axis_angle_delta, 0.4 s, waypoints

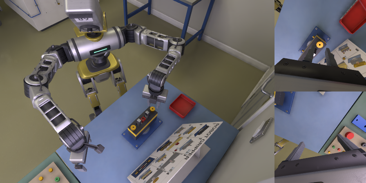R 590 -244 193, 0 0 -100, 90 -44 0, 110. L 491 133 177, 0 0 -100, 69 72 0, 35. Base. Camera 887 -154 965, -52 26 -81, 44 90 0

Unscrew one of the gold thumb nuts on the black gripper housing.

right position: 0.0 0.0 0.0
left position: -0.2 -0.1 -4.0; rotation: 0.15 0.08 -0.99 1.6
base: 0.0 0.0 0.0
